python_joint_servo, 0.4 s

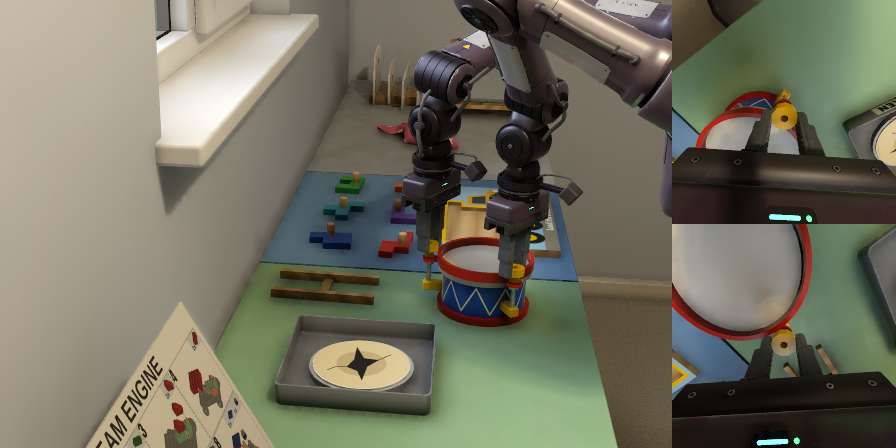R joints 99 15 -112 86 -71 10 -4, 500 -45 113, -1 1 -100, 27 96 0, 27. L joints 118 3 -125 117 -49 11 -2, 347 -1 112, 1 0 -100, 36 93 0, 28. Torso joints 686. Base. Camera 59 1449 745, 35 -86 -36, -92 -38 1
right.servo_j([1.729, 0.264, -1.954, 1.501, -1.235, 0.179, -0.063])
right.gripper.move(0.027)
left.servo_j([2.057, 0.059, -2.190, 2.034, -0.848, 0.187, -0.042])
left.gripper.move(0.028)
torso.move(0.686)
base.move(0.000, 0.000, 0.000)

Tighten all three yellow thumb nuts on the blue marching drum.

right.servo_j([1.735, 0.251, -1.962, 1.485, -1.241, 0.183, 0.816])
right.gripper.move(0.000)
left.servo_j([2.172, -0.031, -2.283, 2.050, -0.694, 0.250, -0.853])
left.gripper.move(0.000)
torso.move(0.685)
